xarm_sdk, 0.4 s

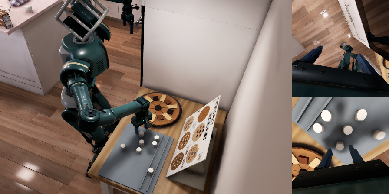R 393 -310 64, 0 0 -100, -73 -68 0, 54. L 221 443 264, 1 0 -100, 52 -85 0, 110. Base. Camera 459 -1181 1176, -4 71 -70, 100 8 3
right.set_servo_cartesian([393.3, -309.7, 63.9, 179.9, 0.3, -47.3])
right.set_gripper_position(414)
left.set_servo_cartesian([220.6, 443.5, 264.5, 179.9, -0.4, 31.6])
left.set_gripper_position(850)
base.move(0.0, 0.0, 0.0)

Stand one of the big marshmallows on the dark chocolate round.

right.set_servo_cartesian([393.3, -309.7, 61.9, 179.8, 0.3, -47.3])
right.set_gripper_position(367)
left.set_servo_cartesian([220.5, 443.7, 264.4, 179.9, -0.4, 31.6])
base.move(-0.1, -0.2, 0.0)
